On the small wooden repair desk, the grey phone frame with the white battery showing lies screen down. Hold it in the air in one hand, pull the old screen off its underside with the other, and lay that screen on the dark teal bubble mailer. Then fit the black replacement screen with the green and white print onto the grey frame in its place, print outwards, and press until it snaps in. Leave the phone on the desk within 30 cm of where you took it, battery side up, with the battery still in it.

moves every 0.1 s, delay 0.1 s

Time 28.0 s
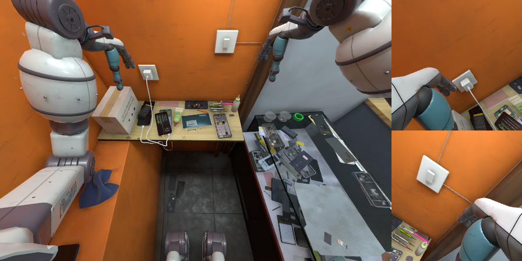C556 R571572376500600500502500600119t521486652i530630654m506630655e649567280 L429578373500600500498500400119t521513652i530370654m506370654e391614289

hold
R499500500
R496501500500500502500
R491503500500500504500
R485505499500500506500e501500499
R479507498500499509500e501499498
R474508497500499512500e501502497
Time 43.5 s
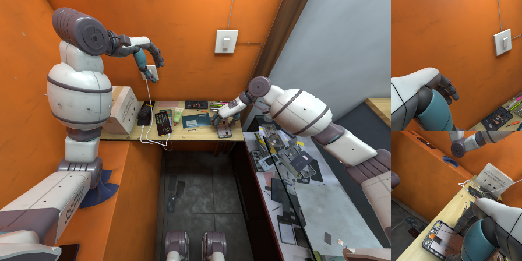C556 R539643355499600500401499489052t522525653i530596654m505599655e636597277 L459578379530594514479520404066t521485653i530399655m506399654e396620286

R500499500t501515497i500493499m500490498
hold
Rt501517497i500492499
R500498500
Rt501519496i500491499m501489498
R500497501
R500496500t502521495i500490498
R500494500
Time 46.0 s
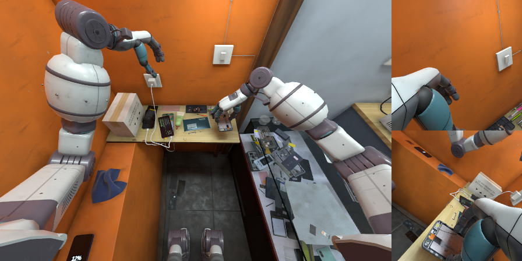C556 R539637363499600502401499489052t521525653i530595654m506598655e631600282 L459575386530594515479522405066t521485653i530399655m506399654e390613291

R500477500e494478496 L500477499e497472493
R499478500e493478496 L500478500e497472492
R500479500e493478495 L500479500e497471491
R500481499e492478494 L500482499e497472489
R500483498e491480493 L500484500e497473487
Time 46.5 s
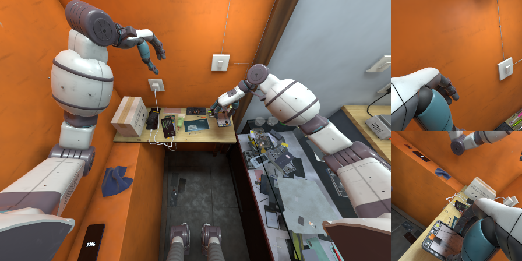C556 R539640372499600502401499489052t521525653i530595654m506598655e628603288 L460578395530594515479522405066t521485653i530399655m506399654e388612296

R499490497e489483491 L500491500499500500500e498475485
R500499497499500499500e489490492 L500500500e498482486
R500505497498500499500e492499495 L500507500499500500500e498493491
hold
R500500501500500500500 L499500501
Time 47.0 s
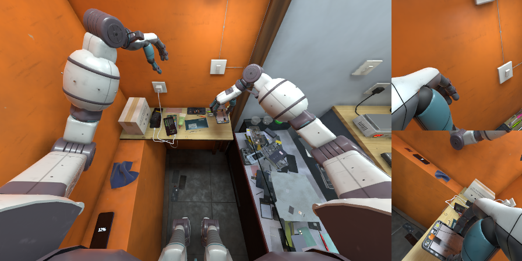C556 R539648380499600499401499489052t521525653i530595654m506598655e623608295 L460586404530595513479520404066t521485653i530399655m506399654e387615300

hold
L498496500500500500500
hold
R500498500499501500500 L503501499499500499500
R501497502496504502500 L514507499497498496500
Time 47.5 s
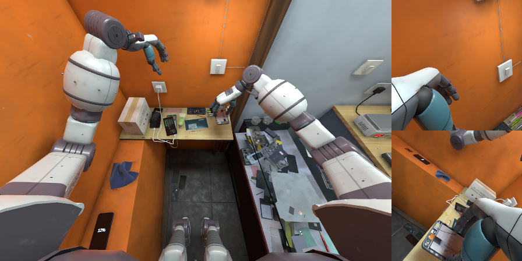C556 R539647380499600500401499489052t521525653i530595654m506598655e623608294 L460585404530595513479520404066t521485653i530399655m506399654e387614300

R502497503492508503500 L526515499495497493500
R503497504489511504500 L532518498494496492500
R504496505488512504500 L531518498493496492500
R504496504487512505500 L526518497493496491500
R503496504487513505500 L521517496493496491500
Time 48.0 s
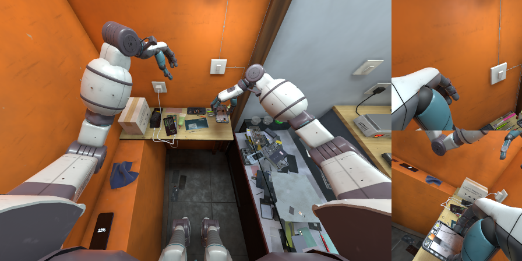C556 R540645381491598483401492507052t521525653i530595654m506598655e621609295 L474594403542591505487511401066t521485653i530399655m506399654e398622299

R503496504488513504500 L515515496493496491500
R503497503488513504500 L512514496492495490500
R505498503487513504500 L510513496492495490500
R505497504487513505500 L510513495492496491500
R504497504488513505500 L509513495493496491500
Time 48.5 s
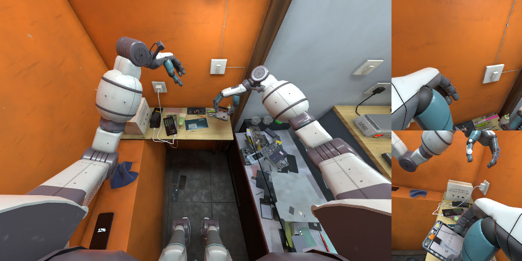C556 R542644382477590463406489533052t521525653i530595654m506598655e621610294 L482602400557582496496498400066t521485653i530399655m506399654e406629295

R503498503488513504500 L509514495493496490500
R504498502487513504500 L509514495492495490500
R505497503487512505500 L509513496492495491500
R505498503487512505500 L510514496492496491500
R505499503488513504500 L510515496492496491500
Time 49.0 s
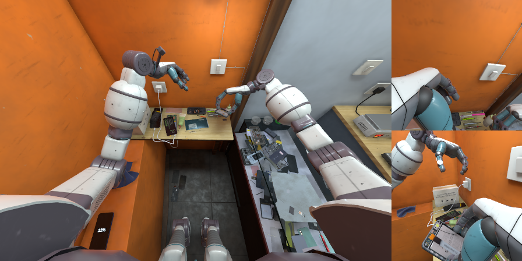C556 R543642383459577451418492557052t521525653i530595654m506598655e622612291 L488609398571570491503484401066t521485653i530399655m506399654e413636290

R504498502488513504500 L510514495493496491500
R504498501487513505500 L509513494493495491500
R504498502487513505500 L509514494492495490500
R504499502487513505500e507502489 L510514495492496490500
R504499502487513504500 L510515496492496491500
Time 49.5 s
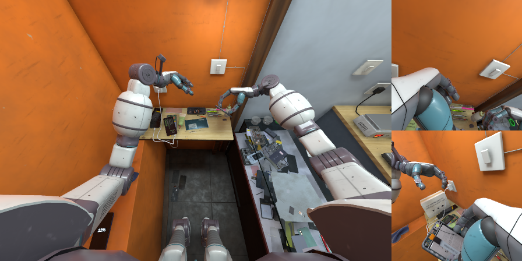C556 R545641384440560447435502576052t521525653i530595654m506598655e624614286 L494616395583554488506469405066t521485653i530399655m506399654e420642282

R505498501487513504500 L510514495493495491500
R504499500488513505500 L510515494493495490500e503508485
R504498501488513505500 L510514494492496490500e495505487
R504498501487513505500 L509514495492496491500e497505488
R504498501487513505500 L510515495492496491500e497505487
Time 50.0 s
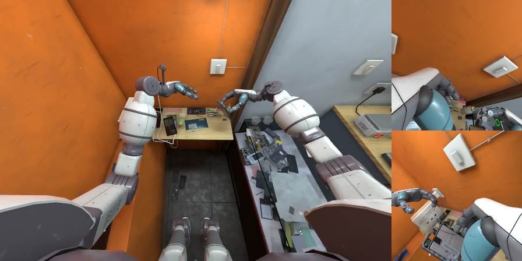C556 R546639386423542451454517587052t521525653i530595654m506598655e628616279 L499623392592536488507454411066t521485653i530399655m506399654e422646275

R504500500487513504500 L511516494492495490500e496506486
R504498500487513504500 L510513495493495490500e503507485
R503498500487512505500 L510514494493496491500e508508484
R504498500488513505500 L510515494492496491500e503506486
R503499500488513505500 L512515494492495490500e498504486
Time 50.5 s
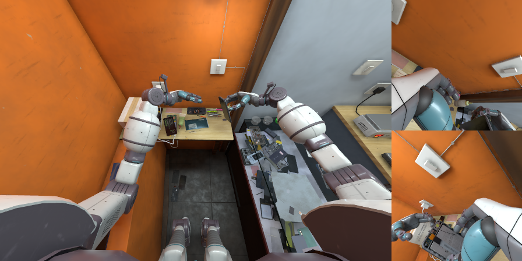C556 R548638386410524463472536589052t521525653i530595654m506598655e633616271 L505630389598518492504441420066t521485653i530399655m506399654e423650268

R503499499487513505500 L514515494492495490500e501505486
R503498499487513505500 L521513494493496491500e500503490
R504499500487513504500 L527513495494496492500e501502494
R503498500487512504500 L531507497496497495500e498499502
R503498499487512505500 L532504498497499497500e504499505
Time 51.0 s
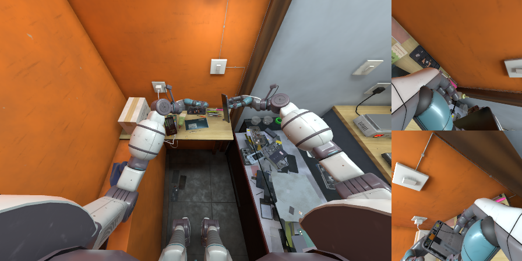C556 R549637387402509482490555583052t521525653i530595654m506598655e638614263 L516636387600501498499430428066t521485653i530399655m506399654e423651264

R502498499488512505500 L529501499e508499507
R502498499490511504500 L526501499e502498508
R501499499492508503500 L520500499e495496510
R501499500494505502500 L513500500e498497507
R500499500497503501500 L506499501e501499502
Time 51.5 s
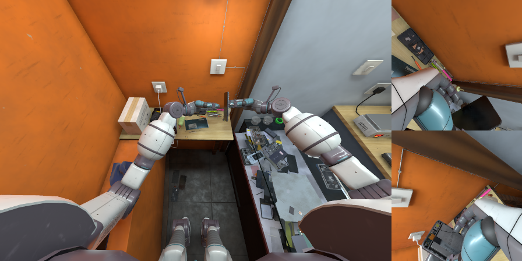C556 R550635387400500500500569572052t521525653i530595654m506598655e642611259 L530637386600500498498429429066t521485653i530399655m506399654e424649268

R500500500499501500500 Le501500500
hold
hold
hold
L504499500500499501500
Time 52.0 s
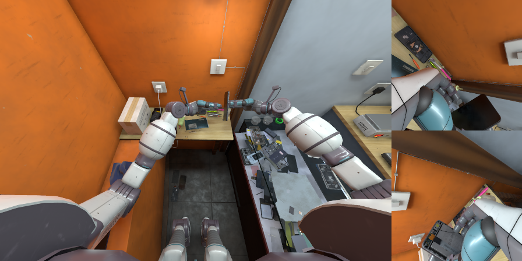C556 R550635388400500501501571571052t521525653i530595654m506598655e643611259 L531637386600500498499429429066t521485653i530399655m506399654e424650268

L507498500
L510498501500499501500e502499505
L511498501501498502500e498497508
L511498501e497496508
L510498501e498496508
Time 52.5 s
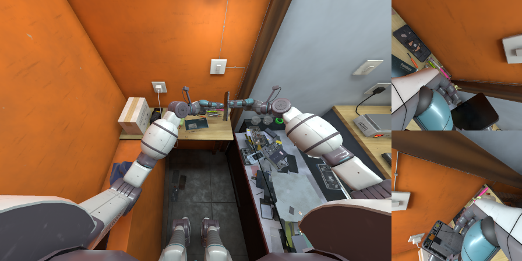C556 R550635387400500501501571571052t521525653i530595654m506598655e643611259 L535636387600502501502430429066t521485653i530399655m506399654e424649271

L509500500e500498506
L507502499
L504500500
hold
hold
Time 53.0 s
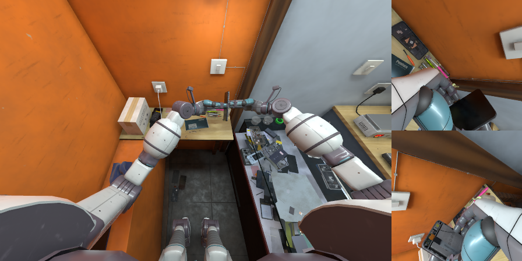C556 R550635387400500501501571571052t521525653i530595654m506598655e643611259 L539636387600502501502430429066t521486653i530399655m506399654e425648272

hold
L502500500
L504500500
hold
hold
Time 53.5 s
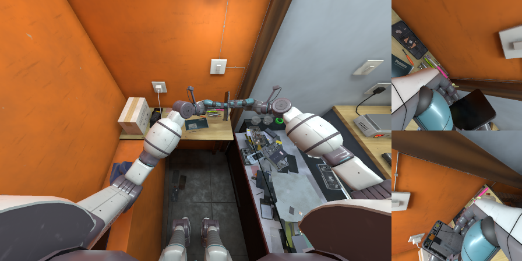C556 R550635387400500501501571571052t521525653i530595654m506599655e643611259 L540636387600502501502430429066t521486653i530399655m506399654e425648272

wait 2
L500500500i500502500m500501500
Li500505500m500505500
Li500508500m500508500
Li500510500m500511500
Lt500498500i500501500m500499500
Lt500491500i500503500m500501500
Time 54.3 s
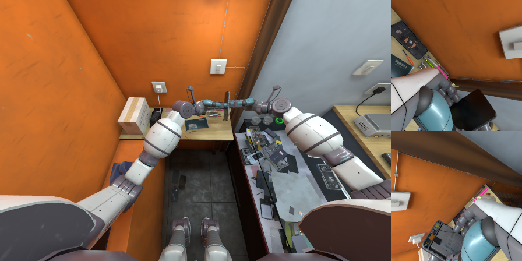C556 R550635387400500501501571571052t521525653i530595654m506598655e643611259 L539636387600502501502430429059t521486653i530407655m506406655e425648272

L502499499t500490499i500502499
Lt500491499i500504499m500502499
Lt501491499i500505499m500504499
L501500500t501496500i500502500m500503500
Lt501495500i500503500m500503500
Lt501494500
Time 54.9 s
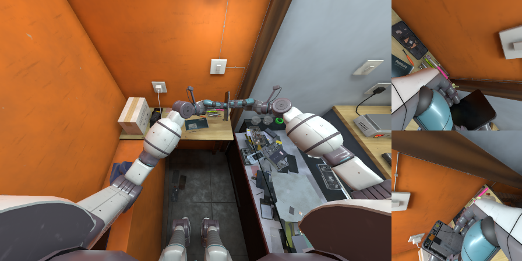C556 R550635387400500501501571571052t521525653i530595654m506598655e643611259 L539636387600502501502430429051t521479653i530409654m506405655e425648272

L500500499t501493499i500504499m500503499
Lt501492499
hold
L500499500t501490499i500506499m500504499
hold
L499500500t501489499i500507499m500505499
hold
L499500500
hold
L499500500
hold
L498500500
hold
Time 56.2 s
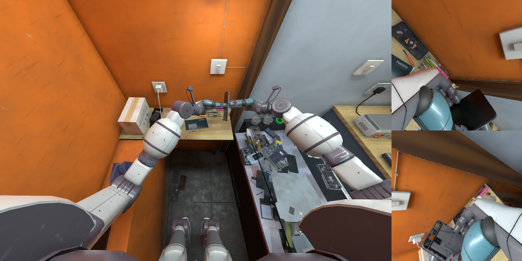C556 R550635387400499501500571571052t521525653i530595654m506598655e643611259 L538636387600502501502430429051t521478653i530409654m506405654e425648272

L498500500
hold
L499500500
L499499500
hold
L499500500
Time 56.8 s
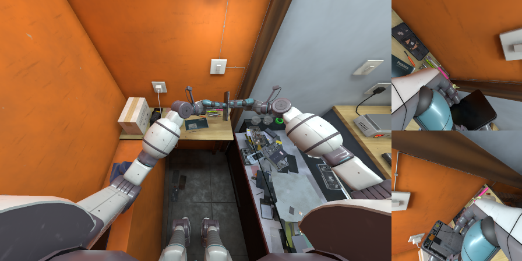C556 R550635387400500501501571571052t521525653i530595654m506598655e643611259 L538636387600502501502430429051t521478653i530409654m506405654e424648272

L498500500
hold
L498500500
L497500499
L494500499
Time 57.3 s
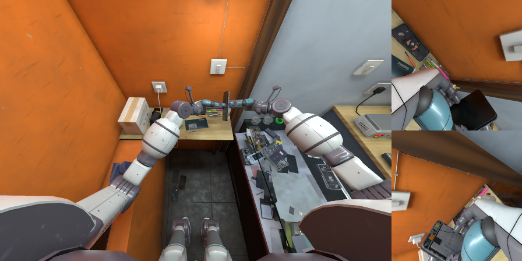C556 R550635387400500501501571571052t521525653i530595654m506598655e643611259 L537636387600502501502430429051t521478653i530409654m506405654e423648272

L491499500
L488499500
L486500500
L484500500
L485500500
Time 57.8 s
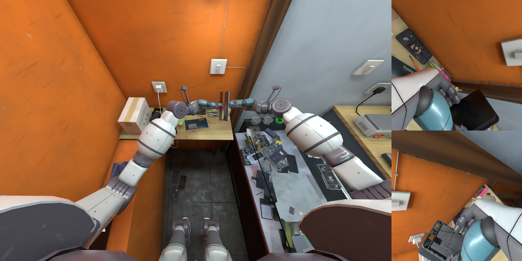C556 R550635387400500501501571571052t521525653i530595654m506598655e643611259 L530636387600502501502430429051t521478653i530409654m506405654e419647270

L491500500
hold
hold
hold
hold
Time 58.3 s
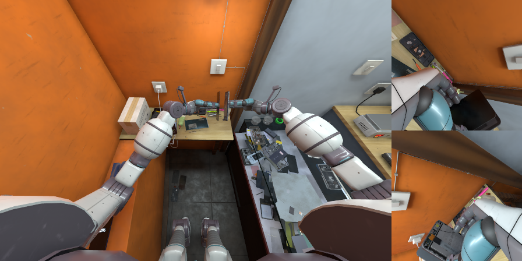C556 R550635387400500501501571571052t521525653i530595654m506598655e643611259 L528636387600502501502430429051t521478653i530409654m506405654e417647270

L489501500501501503500
L480502500502502507500
L481505502503504511500
L489508503504505514500
L493509504505506516500
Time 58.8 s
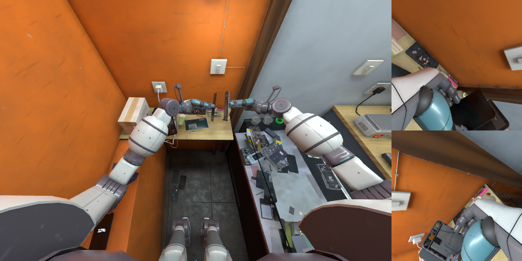C556 R550635387400500501501571571052t521525653i530595654m506598655e643611259 L521639387598517497509434426051t521478653i530409654m506405654e410643274

R501500500 L494509503505506517500
L494508503505506517500
L494509502506506517500
L494509502506506517500
L494509503505506517500
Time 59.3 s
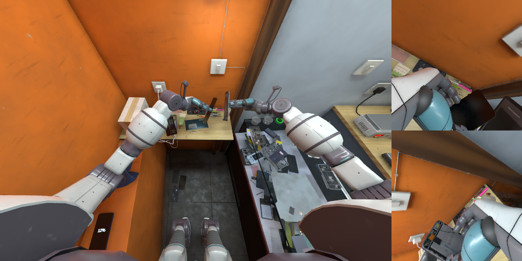C556 R550635387400500501501571571052t521525653i530595654m506598655e643611259 L517645388588547490519447418051t521478653i530409654m506405654e405637283

R500500500 L495509503505506517500
L495509503505506517500
L495509502505506517500e496486518
L495509502506506517500e497486517
L495510503506506517500e499488516
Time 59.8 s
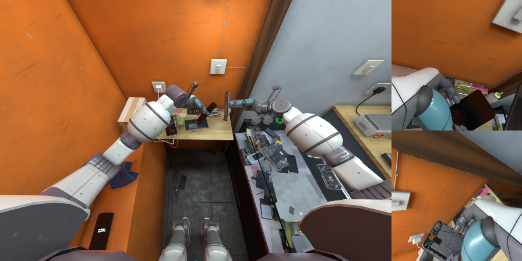C556 R550635387400500501501571571052t521525653i530595654m506598655e643611259 L513651390567573487524462411051t521478653i530409654m506405654e403630292

L495511502505506517500e501489515
L495510502505505517500
L496508502506505517500
L497511501505506517500
L496511501505506517500
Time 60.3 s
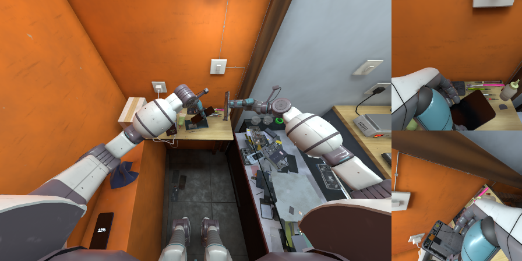C556 R550635387400500501501571571052t521525653i530595654m506598655e643611259 L510658391540591490524479405051t521478653i530409654m506405654e405625299

L496510502505506517500
L496511502505506517500
L496512501506506517500
L497515501506505516500e505494510
L498525500504504513500e506498506
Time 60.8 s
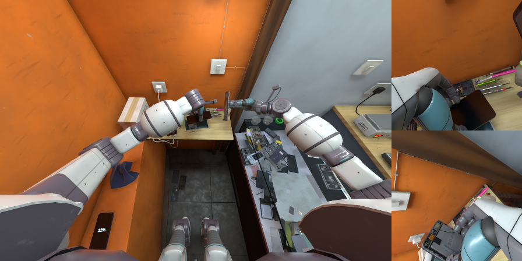C556 R550635387400500501501571571052t521525653i530595654m506598655e643611259 L506665392509600498518496402051t521478653i530409654m506405654e407622305

L498534500502503510500e507504500
L499535500501502505500e506507495
L500528500e504507494
L500519500e502505495
L500514499e501504496
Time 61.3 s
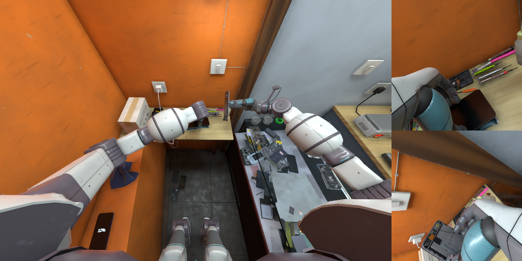C556 R550635387400500501501571571052t521525653i530595654m506598655e643611259 L505681393500600499515499401051t521478653i530409654m506405654e410624303

L500509500
L500506500
L500504499
hold
Lt501485498i500510499m500508499
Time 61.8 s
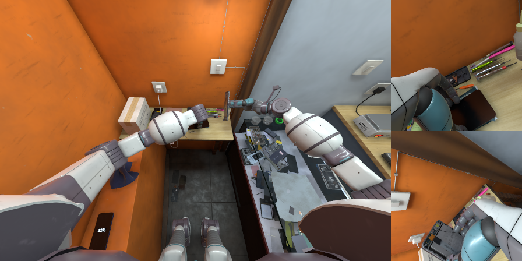C556 R550635387400500501501571571052t521525653i530595654m506598655e643611259 L505684392500600500515500401051t521479653i530409654m506405654e411625303

hold
Lt501486498i500509499m500507499
L500499500t501490499i500504499m500503499
L500498500t500499500i500495500m500497500
Lt500506500i500490500m500493500
Lt500508500i500489500m500493500
Lt500507500i500493500
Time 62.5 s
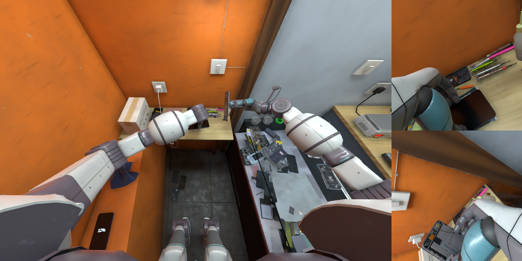C556 R550635387400500501501571571052t521525653i530595654m506598655e643611259 L505683392500600500515500401058t521481653i530403655m506402655e411625303

L500499500
L500496500
L500491501
L500479501
L499469500501499500500
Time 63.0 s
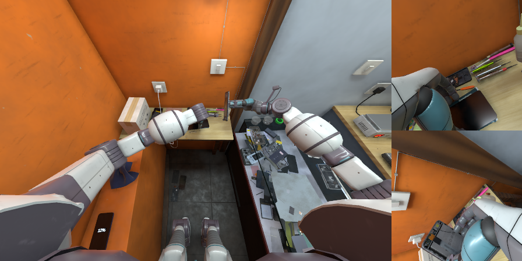C556 R550635387400500501501571571052t521525653i530595654m506598655e643611259 L505680393500600500515500401066t521485653i530399655m506398655e410624303

L495466499502494500500e495492506
L490471498503489500500
L487482498505486500500
L486494497506484500500
L486500497506482500500
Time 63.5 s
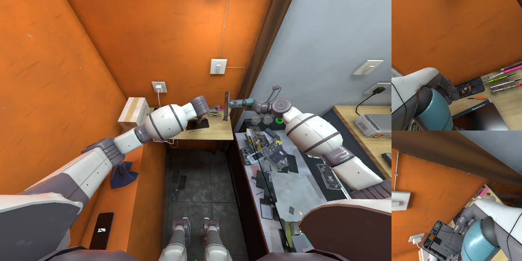C556 R550635387400500501501571571052t521525653i530595654m506598655e643611259 L501667392501600506531506405067t521485653i530399655m506398655e409624303

L486501497506482501500
L486501498506482501500e506507494
L486501497507482500500
L485501497507483500500
L485502497506483501500
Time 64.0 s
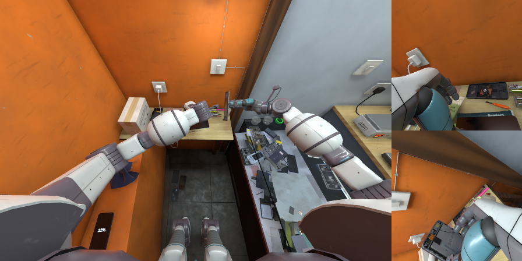C556 R550635388400500501501571571052t521525653i530595654m506598655e643611259 L493666391498598518560515421067t521485653i530399655m506398655e412629299

L486502498506482501500
L486502497506482501500e511507497
L486501497505482500500e511506498
L484501498504482499500e512506497
L483501498503481499500e513505497
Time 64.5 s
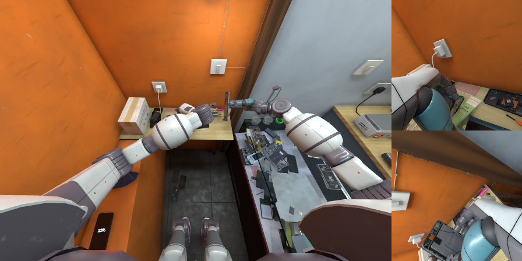C556 R550635387400500501501571571052t521525653i530595654m506598655e643611259 L485666390492596527582522447067t521485653i530399655m506398655e417633296

L484501498502482499500e517509494
L484499500500482498500e536525476
L482501499499482498500e553535462
L480501497497482497500e560530463
L478501498497482497500e559520472
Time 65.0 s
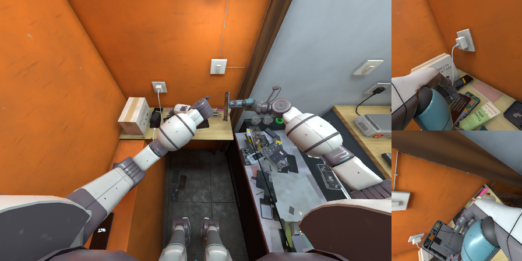C556 R550635387400500501501571571052t521525653i530595654m506598655e643611259 L475666389489597524596517476067t521486653i530399655m506398655e437645283

L478501499496482497500e558511480
L478503498494483496500e556504488
L479501499494484496500e553498495
L478502498494484496500e551493500
L478501498494483496500e547488506
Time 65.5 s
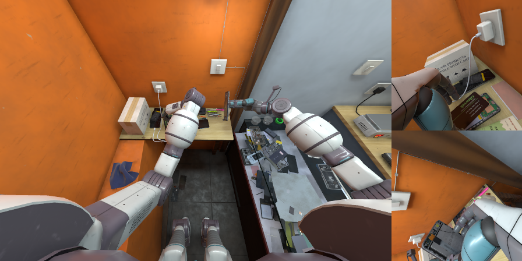C556 R550635387400500501501571571052t521525653i530595654m506598655e643611258 L464666388493599510600506506067t521486653i530399655m506398655e466646278

L479503499494484495500e541484511
L483513499495487496500e525488510
L487524499496490498500e507494508
L492528499497494499500e494501504
L497523500e487504501
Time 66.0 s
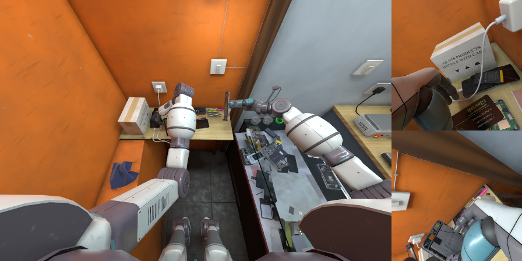C556 R550636387400500501501571571052t521525653i530595654m506598655e643611259 L455674387500600500595500530067t521486653i530399655m506398655e476642282

L500514500e489503499
hold
hold
hold
L500501500
